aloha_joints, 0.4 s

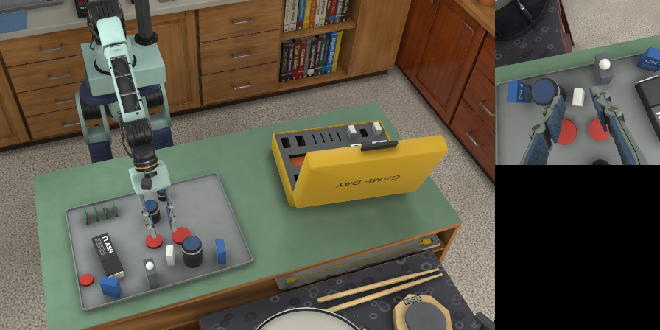R joints 4 47 5 75 -1 30 -5, 765 1 1028, 48 4 -88, 8 -100 0, 43. Torso joints 431. Base. Camera 1698 -93 2294, -63 23 -74, 32 95 2
[0.064, 0.815, 0.079, 1.308, -0.015, 0.523, -0.089, 0.31, 0.431, 0.000, 0.000, 0.000]

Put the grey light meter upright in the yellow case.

[0.129, 0.998, 0.086, 0.986, -0.010, 0.644, -0.139, 0.31, 0.431, 0.000, 0.000, 0.000]
